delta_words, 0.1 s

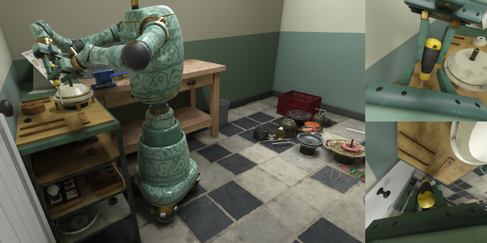R -578 191 986, 30 81 -51, 33 41 85, 32. L -558 214 966, -87 47 12, 34 41 85, 56. Base. Camera 1237, -2 42 91, 100 5 0

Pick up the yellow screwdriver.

R left 16 up 2 away 6 ccw 2 tipleft 1 close 32 L right 2 down 2 near 4 tipaway 0
